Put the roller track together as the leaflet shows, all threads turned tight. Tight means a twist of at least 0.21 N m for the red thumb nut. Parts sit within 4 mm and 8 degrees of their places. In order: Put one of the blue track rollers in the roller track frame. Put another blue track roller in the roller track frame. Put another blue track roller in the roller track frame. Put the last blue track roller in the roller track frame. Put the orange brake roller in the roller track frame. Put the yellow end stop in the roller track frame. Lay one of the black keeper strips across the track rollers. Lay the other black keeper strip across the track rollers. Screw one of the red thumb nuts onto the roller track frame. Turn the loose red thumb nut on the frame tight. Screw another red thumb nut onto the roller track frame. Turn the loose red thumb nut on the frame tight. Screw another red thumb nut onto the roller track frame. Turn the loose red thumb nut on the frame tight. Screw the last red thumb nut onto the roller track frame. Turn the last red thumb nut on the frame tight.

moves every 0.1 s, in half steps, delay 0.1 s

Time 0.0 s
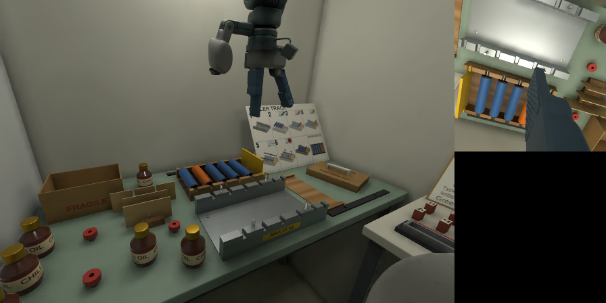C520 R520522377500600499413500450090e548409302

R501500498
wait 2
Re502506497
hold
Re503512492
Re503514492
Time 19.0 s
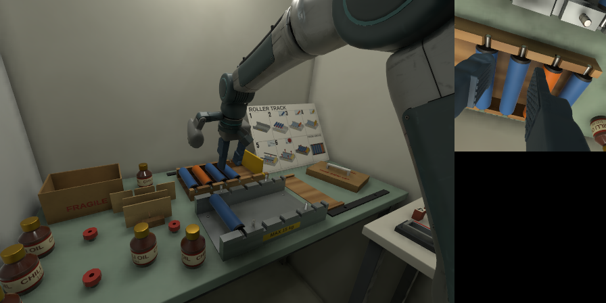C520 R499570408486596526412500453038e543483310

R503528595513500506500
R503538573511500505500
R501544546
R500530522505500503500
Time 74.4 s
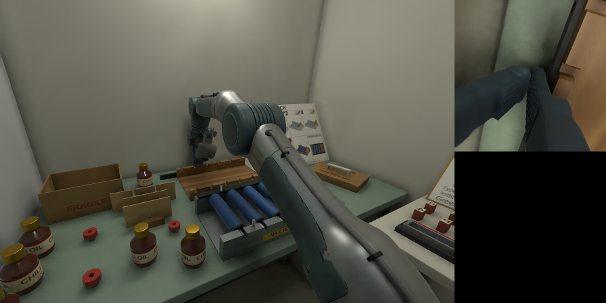C520 R471591447494599511546512412003e515525354

hold
R500472496
R500442493499500502513
R496428481497500505500
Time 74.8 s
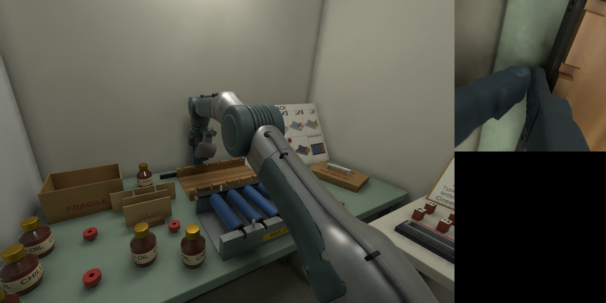C520 R471587447494599510546512412003e515525354

R488438464492498509500
R477462435485496519500
R468492413480496527500
R461504413476498530500
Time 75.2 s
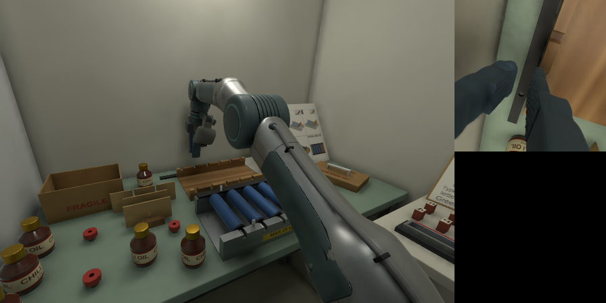C520 R468576437484599502547510412016e519513348

R450508427476498530500
R437508450475498531500
R425506468475498531500
R416510486475498531500
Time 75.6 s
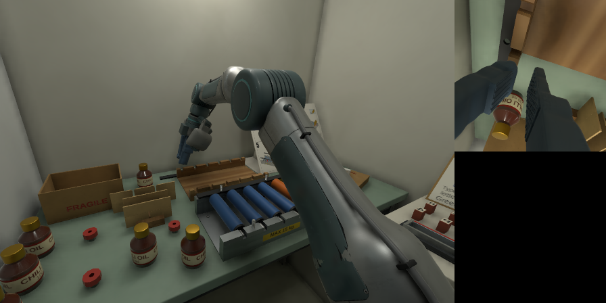C520 R456577423462591485546505412016e519513348

R413514494476498530500
R436530499483498522500
R462542499490500515500
R484530499
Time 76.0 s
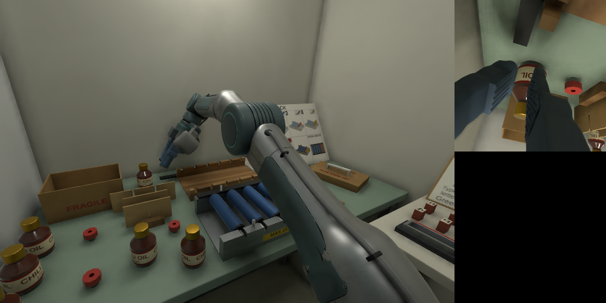C520 R440581422447580472547500412016e515528355

hold
hold
hold
R519480500508500495490
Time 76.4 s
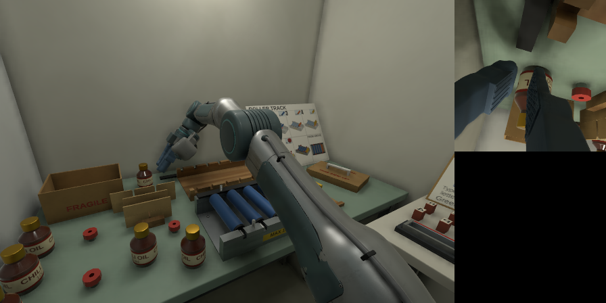C520 R439584422446579471547500412016e515528355

R539460502514500490500
R563464502524502485500
R576488508531502477500
R578496519534504477500
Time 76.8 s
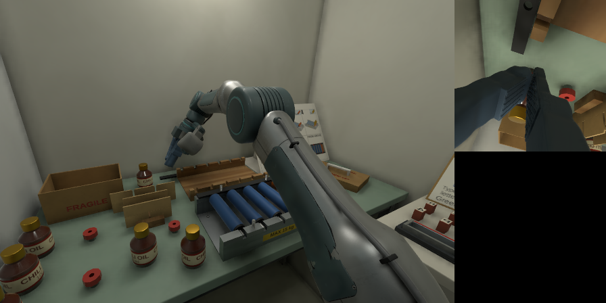C520 R451578423454588486546510412002e520511347

R569502533534504477500
R559502552535506475500
R546502573535508475500
R536508588532510476500
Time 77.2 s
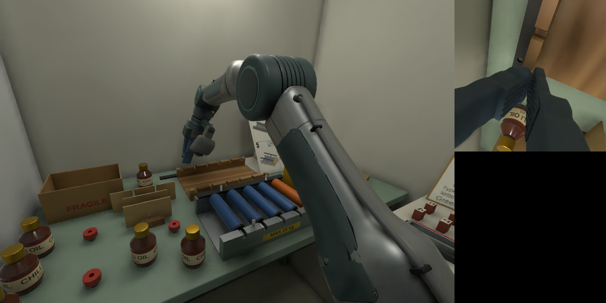C520 R464578435470595511545524414002e522504342

R529516592531510477500
R519532574525508483500
R510542547516506489500
R505532522
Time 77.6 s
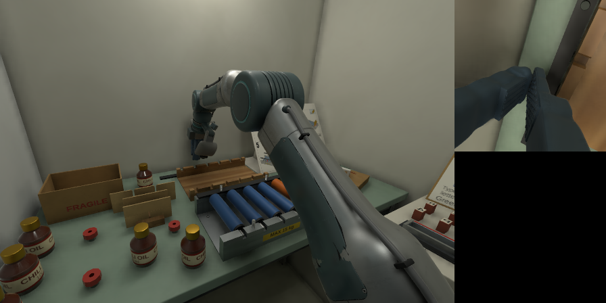C520 R469584451483594528544533417002e519511347

hold
R500502500503500499500
hold
hold
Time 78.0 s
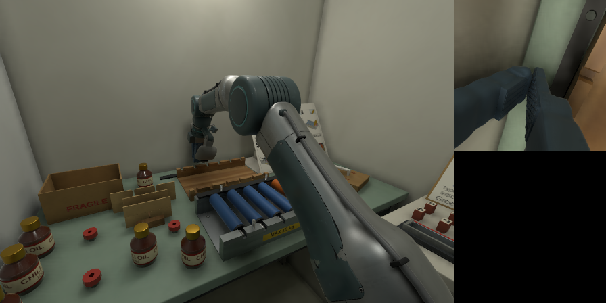C520 R469586452484594530544534417002e519512347

R502516497
R502532497
R501538498
R501532498
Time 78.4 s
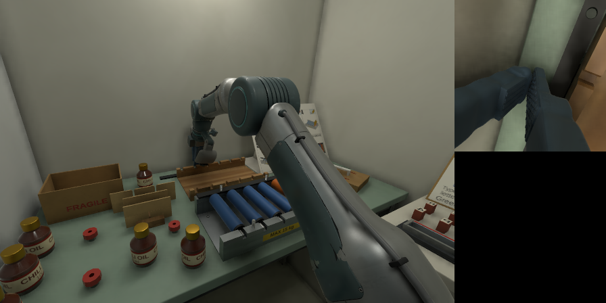C520 R469591452484594530544534417002e518513348

R501524498
R501516498
R501510498
hold
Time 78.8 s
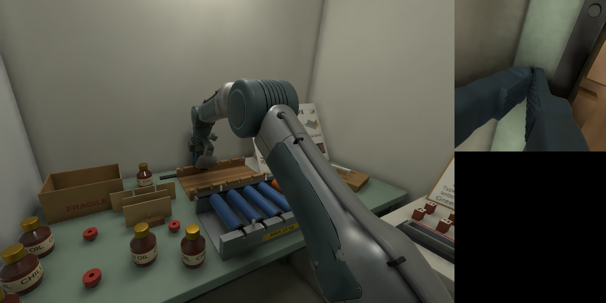C520 R469594452484594530544534417002e518513348

hold
R503506492
R506504487
R508506484492500497500
R508506484487500494500
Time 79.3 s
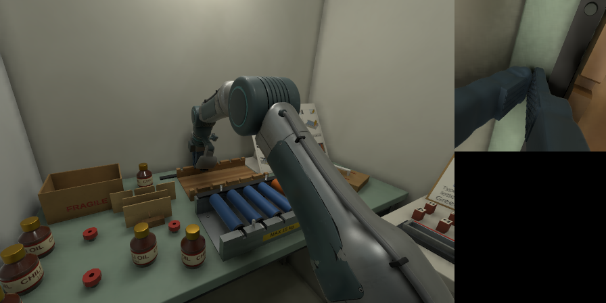C520 R469594450484595529544533417002e519513348

R509506487490500493500
hold
R507504490
hold
hold
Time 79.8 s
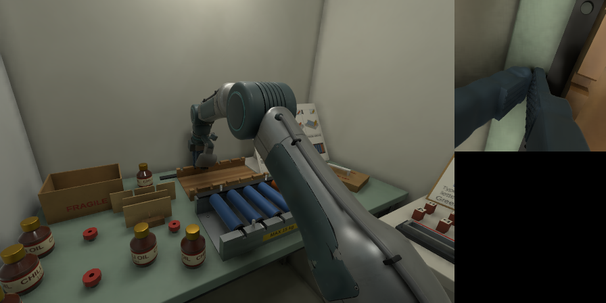C520 R470594450486596526545529416002e518514349

R507498490494500498500
R507492490491500496500
R507492490490500493500
R507496490488500492500
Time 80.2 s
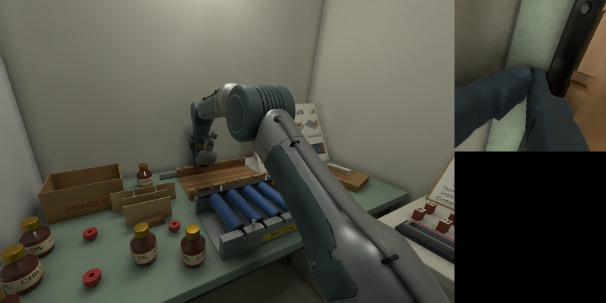C520 R470592449488597522546525415002e517517350

R506500487487500494500
R506502487489500495500
R506504487492500495500
R506506487492500495500
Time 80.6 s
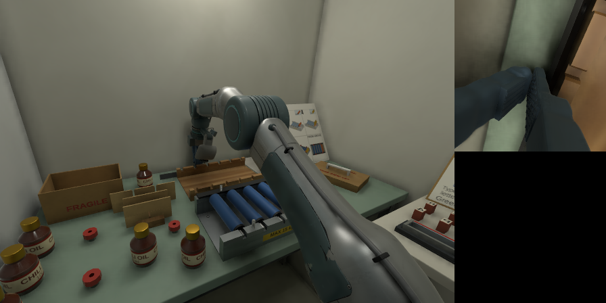C520 R471590448492599515546517413002e516522353

R505506489493500496500
R504508493495500497500
R503502495
hold
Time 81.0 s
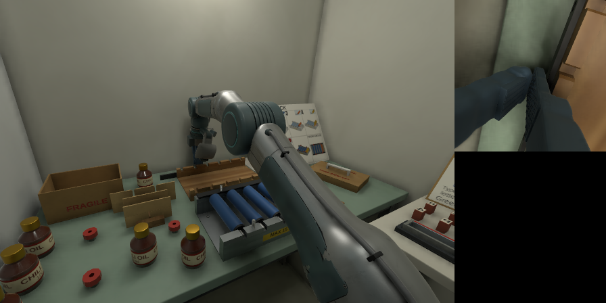C520 R471591447494599511547513412002e515524354

R500498500503500502500
R498494503507500504500
R498486503510500507500
R498482503510500507500
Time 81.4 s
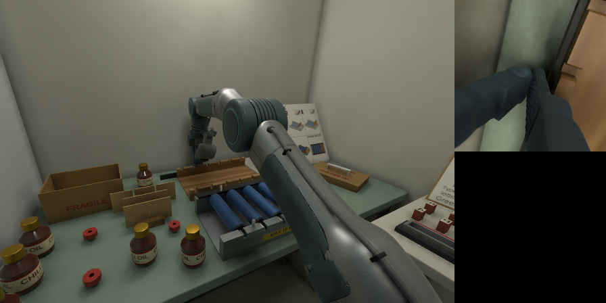C520 R471590448491598516546518413002e517520352

R499486502
hold
R501500498
hold
R501494498
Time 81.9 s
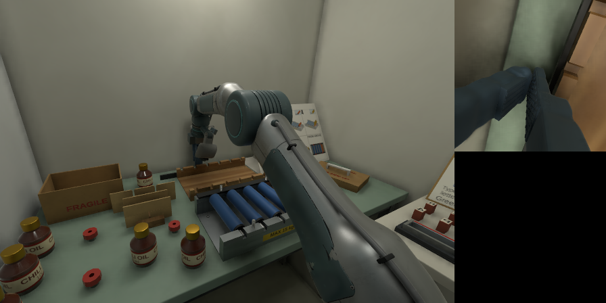C520 R471588448490598518546521414002e517518351

R499474497
R498450489499500502515
R489446465492498509500
R482458439485496516500
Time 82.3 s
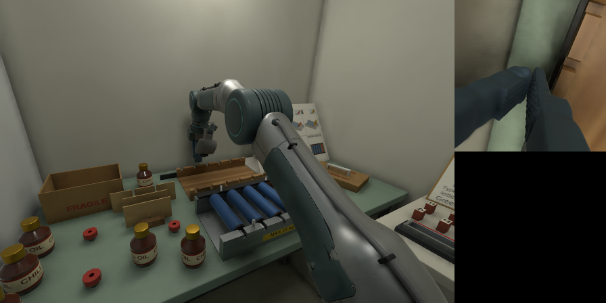C520 R470580446489598517546520413008e518515349

R474478422479494522500
R469494416475494524500
R459504423472496525500
R449504439472496525500
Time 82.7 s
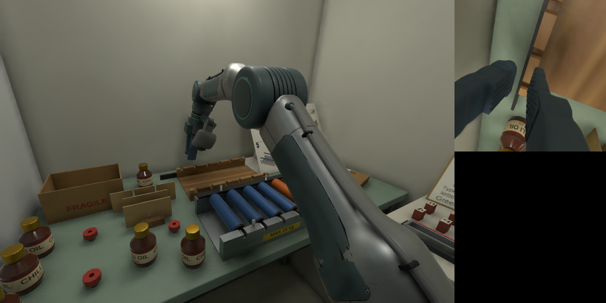C520 R464576430473596501546514412017e521507344

R437506457474496526500
R429506473474496526500
R422510488473498528500
R422520495474498526500
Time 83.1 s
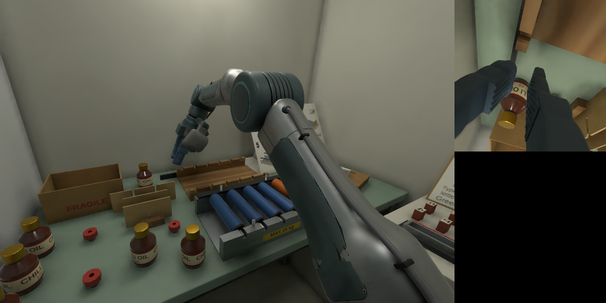C520 R450577422456588482547505412017e518517350

R443534496481498519500
R466544497490500512500
R487530499
hold
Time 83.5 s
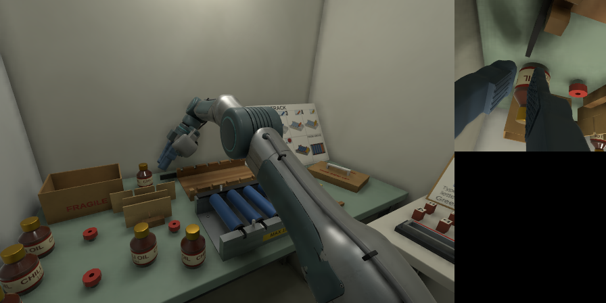C520 R439584422446579471547500412017e515528355

R501500498499500502500
hold
hold
R501518498
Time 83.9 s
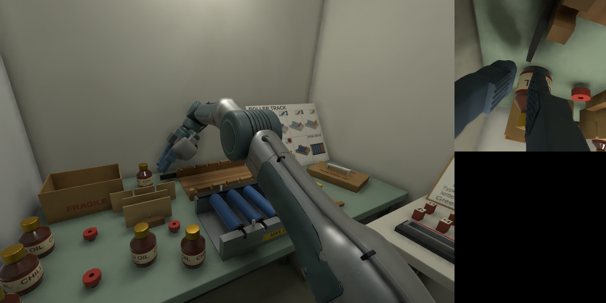C520 R439584422445579471547500412017e515528356

R501536498
R501542498
R501536498
R500522500
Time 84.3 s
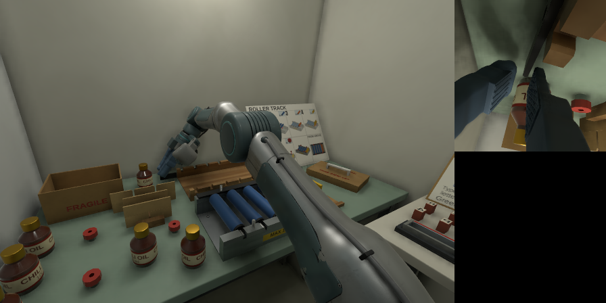C520 R439591422445578471547500412017e514530356

R498508503
hold
hold
R498504499501500498484
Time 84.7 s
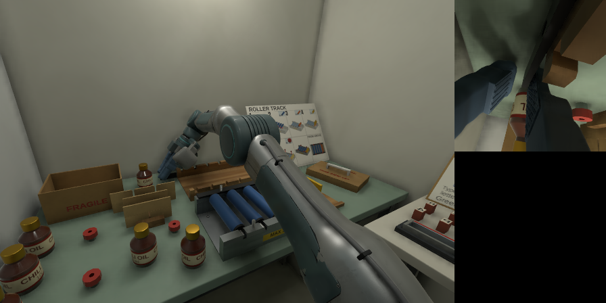C520 R439592423445578471547500412017e514531357

hold
hold
hold
hold
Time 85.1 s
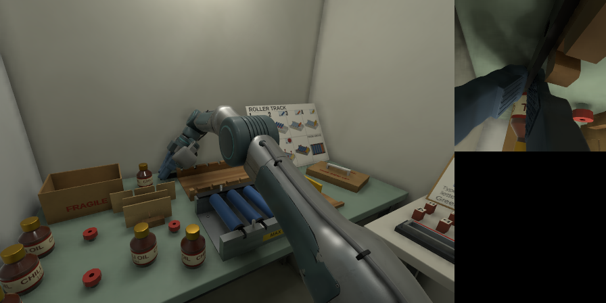C520 R439592423446579471547500412005e514532357

hold
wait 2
R501480498
R499456497
R501440498
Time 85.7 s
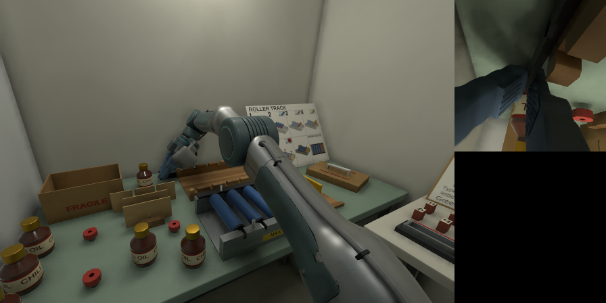C520 R439589423446579471547500412005e514531357

R503444495
R513454487498500499500
R525464476497500498500
R539480461493502496500
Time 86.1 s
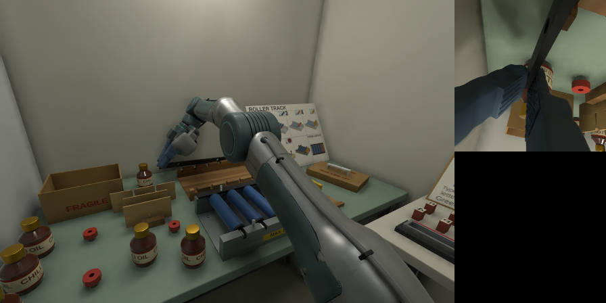C520 R440578421446579470548499412006e516525355

R551494450491504492500
R556500446491504492500
R556502446489502491500
R550512452486502489500
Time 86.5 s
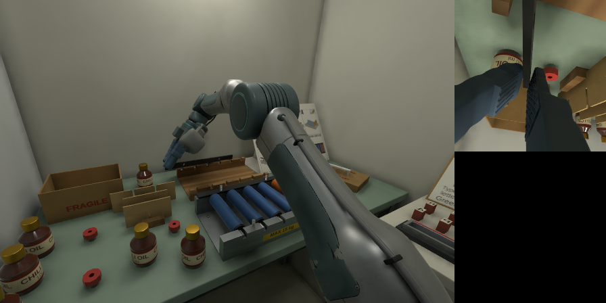C520 R451577411449579466547492412011e522510347

R540524459480504487500
R525538476475504486500
R513544487475502486500
R503544492477502488500
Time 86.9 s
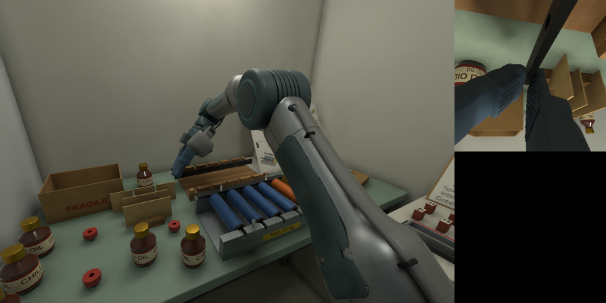C520 R458582404456578454545475414006e522513350

R500540493480500490500
R500534496484500492500
R502526497485500493500
R501514498
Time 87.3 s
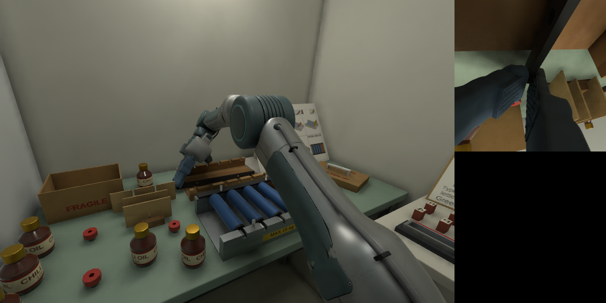C520 R459590403462573444542460419005e519524355

hold
hold
R499514497500500500510
R499514497500500500508
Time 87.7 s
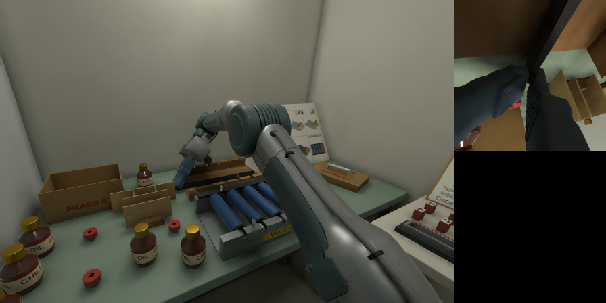C520 R459590403463573442542457420005e519525356

hold
R500504496501500503500
R500498496502500504500
R501488498507500504500
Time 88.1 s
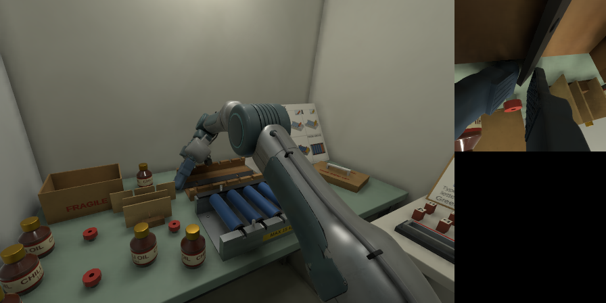C520 R459591403462573442542458420014e519524355

R500478500513500506500
R500470500516500508500
R499476502515500507500
R500488500
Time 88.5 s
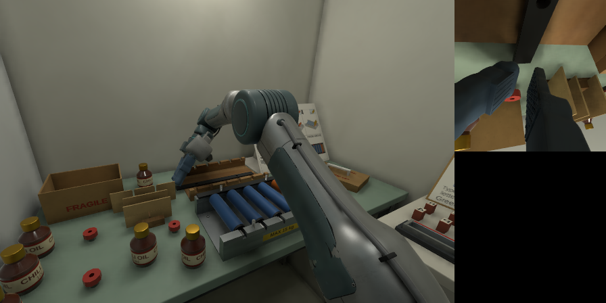C520 R458586404459576450544469416014e521516351

hold
hold
R504480505501524498511
R511462512502550497500
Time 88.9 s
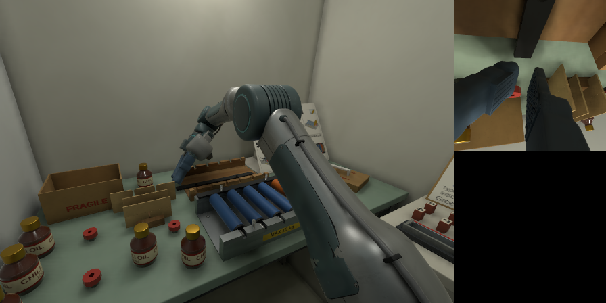C520 R458584404456577453538469413015e522513349

R520462517503574495500
R523482524503592495500
R526492526502598494500
R530498527500600493500
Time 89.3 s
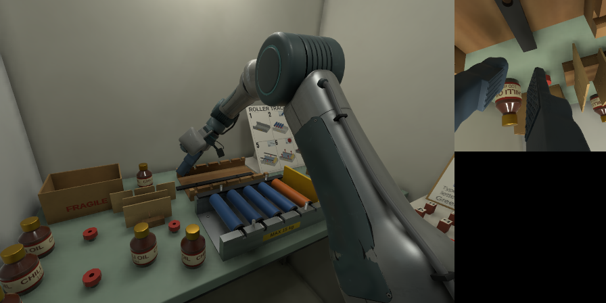C520 R463579409440579489477470408025e531493334

R532500528500600493500
R531500525500596493500
R529500521499586494500
R525500516498574496500
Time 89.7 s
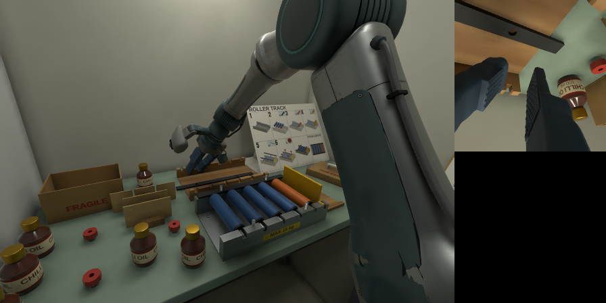C520 R470579415451583528421471447025e534483319

R524500515498566496500
R520500513497562498500
R518500512497560498500
R521500511496558500500
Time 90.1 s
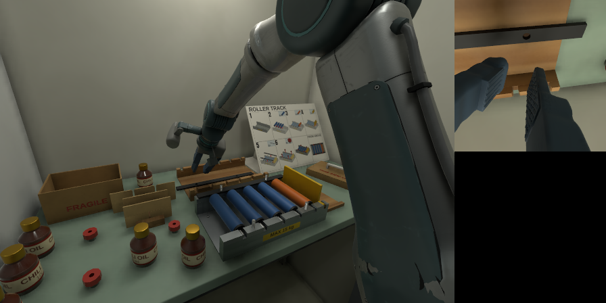C520 R475579418471585544404472490025e532481315

R521500511496560500500
R524500511496564500500
R524502511496566500500
R528506511494574501500
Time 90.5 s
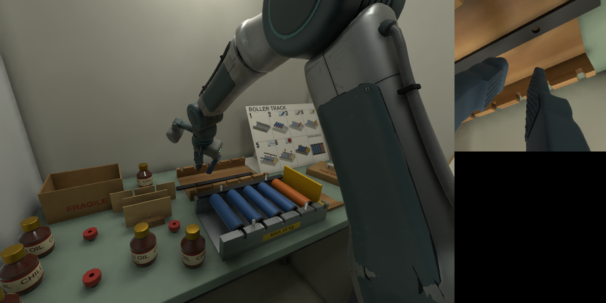C520 R480579421493587549411473536025e527482316

R535510513493588503500
R534516510495586504500
R526530507498572503500
R518528505499548502500
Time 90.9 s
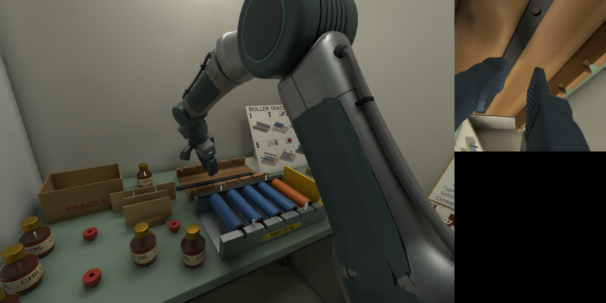C520 R486583423520589542447474581025e521489323

R509516501500522500500
hold
hold
hold
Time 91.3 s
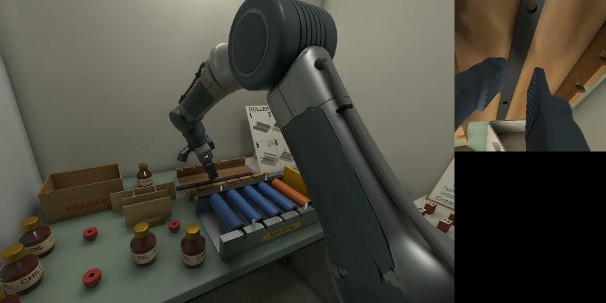C520 R487585423524589539456474586025e519491325

R498516499
R497532498
R497536498500502500500
R498530499
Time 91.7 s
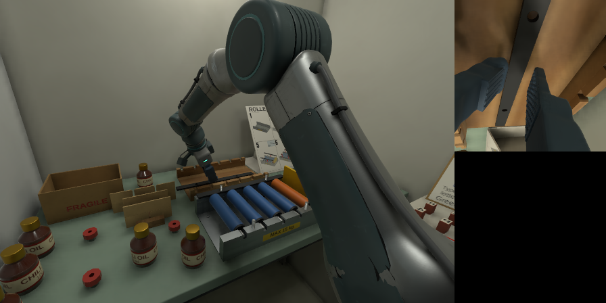C520 R486590423524589539456474586025e518492326

R501524498500500500500
R501518498
R501516498
hold
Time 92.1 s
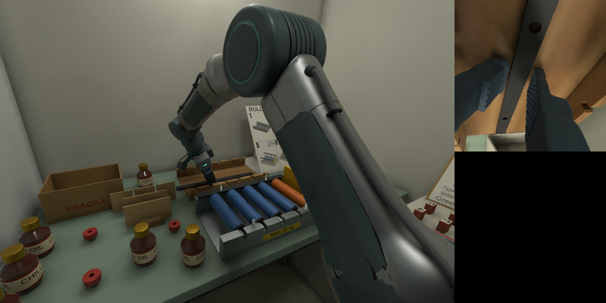C520 R486592423524589539456474586024e517493327

hold
R501512498502500501496
R501510498502500501489
hold
hold
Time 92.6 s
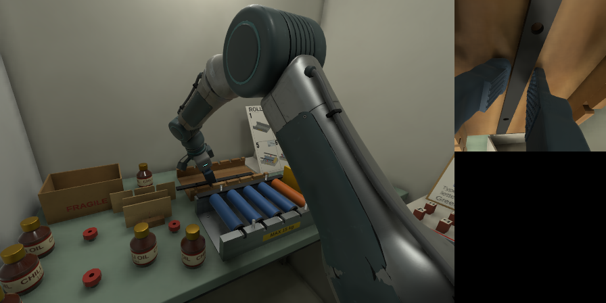C520 R486592423524589539456475586018e517493327

hold
R503508499500500500494
hold
hold
R502474497
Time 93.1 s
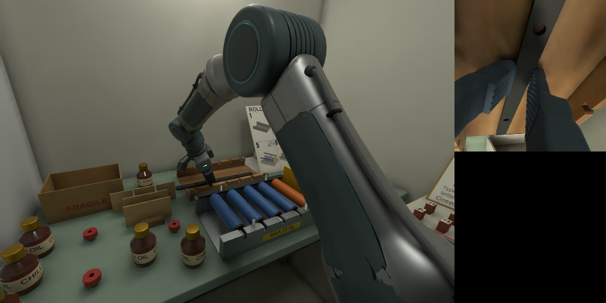C520 R486592423524589539456474586017e517493327

R506442494
R510418485
R516416475
R526416460
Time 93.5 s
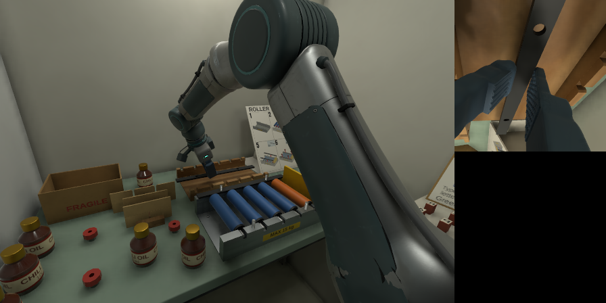C520 R488580421524589539456474586017e521487321

R537424446
R547438431
R555450419
R556458413
